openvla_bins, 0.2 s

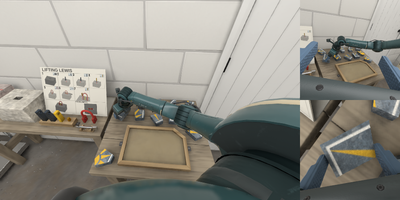R -174 80 750, -27 50 82, 69 -49 53, 82. L -391 83 133, 59 -47 65, 80 37 -46, 110. Base. Head -32 42. Camera 1375, 0 -74 -67

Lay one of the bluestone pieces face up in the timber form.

137 124 104 128 151 148 167 128 128 128 128 128 128 255 128 128 128 128 128
